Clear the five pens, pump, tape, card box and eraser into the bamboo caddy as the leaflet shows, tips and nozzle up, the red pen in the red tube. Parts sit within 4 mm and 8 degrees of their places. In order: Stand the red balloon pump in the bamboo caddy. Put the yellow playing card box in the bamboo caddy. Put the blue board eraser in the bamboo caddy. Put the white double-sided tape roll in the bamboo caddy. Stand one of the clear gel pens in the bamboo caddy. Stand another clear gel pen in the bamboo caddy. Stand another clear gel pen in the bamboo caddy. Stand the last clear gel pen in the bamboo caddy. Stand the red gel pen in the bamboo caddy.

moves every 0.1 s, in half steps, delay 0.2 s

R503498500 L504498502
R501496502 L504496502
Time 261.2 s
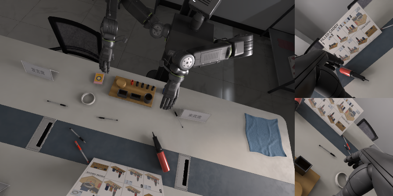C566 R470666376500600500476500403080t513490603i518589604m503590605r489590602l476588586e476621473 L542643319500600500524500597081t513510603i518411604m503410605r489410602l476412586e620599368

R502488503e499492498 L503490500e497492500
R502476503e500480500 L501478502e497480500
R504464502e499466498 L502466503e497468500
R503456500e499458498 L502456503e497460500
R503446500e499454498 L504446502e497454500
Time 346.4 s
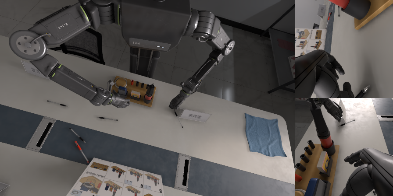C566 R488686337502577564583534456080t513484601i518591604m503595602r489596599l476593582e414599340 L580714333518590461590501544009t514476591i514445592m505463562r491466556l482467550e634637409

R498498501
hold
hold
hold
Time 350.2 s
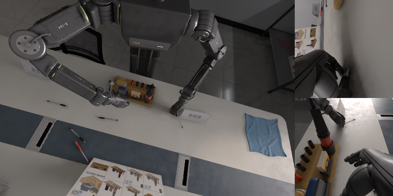C566 R488686337502577564583534456080t513484601i518591604m503595602r489596599l476593582e415598340 L585729325522583449592501540001t514471589i515452590m505463556r492466551l482466546e629646405

L491470522
L488462526502498499500t501497499m500499499r500499498
L479456530512498505500t500498500i500502499m500499501r500499500l500499500
L469452536524498513500m500500502r500500501l500500501
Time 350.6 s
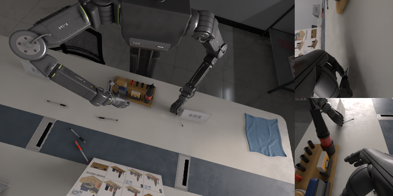C566 R488686336502576564583534456080t513484601i518591604m503595602r489596599l476593582e415598340 L584726328522584450592500540001t514471590i515452591m505463554r492465549l482466544e629645408

L461452538534498519500m500500503
L459454538539496521500t501497499r500500501
L459456538539496521500t501496498i501503498m500500501
L458456541542496521500i501504498m500500499
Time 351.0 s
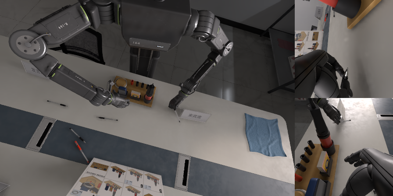C566 R488686337502576564583534456080t513484601i518591604m503595602r489596599l476593582e415598340 L578717335516592463591501542001t514471591i515452591m505463556r492465549l482466545e634639407

L458454541542498521500r500500499
L458454541542498521500t500495498m500500498r500499498l500499499
L457456539540498522500m500500498
L457456539541496524500i500505498l500499499e513484467
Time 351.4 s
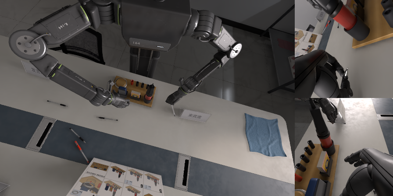C566 R488686337502576564583534456080t513484601i518591604m503595602r489596599l476593582e415598340 L570710342505599487590502544001t515471590i516452591m505463555r492465549l482466545e640633399

L458458541543496523500r500500499l500499499
L460458540542496521500
L457458539540498522500
L457458539540498522500
